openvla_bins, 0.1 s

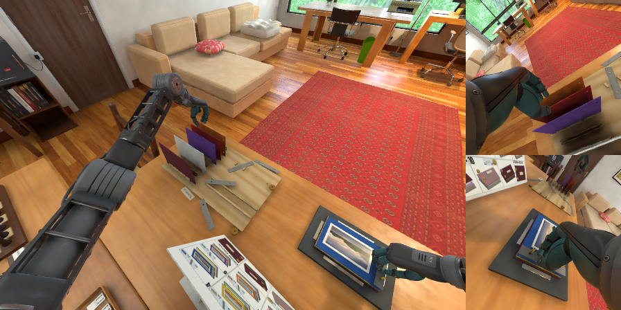R 446 337 516, -3 69 72, -74 -50 45, 5, tips 15 37 124, 23 54 124, 7 61 126, -10 42 56. L -142 -145 768, -2 70 71, -61 55 -57, 20, tips 15 -29 124, 24 -64 125, 6 -65 125, -10 -40 66. Base. Camera 667, 0 -66 -75

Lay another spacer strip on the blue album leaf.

128 129 129 128 128 128 0 128 128 128 128 128 128 128 128 128 128 129 128 128 128 128 128 128 128 53 128 128 128 128 128 128 128 128 128 128 128 128 128 128 128
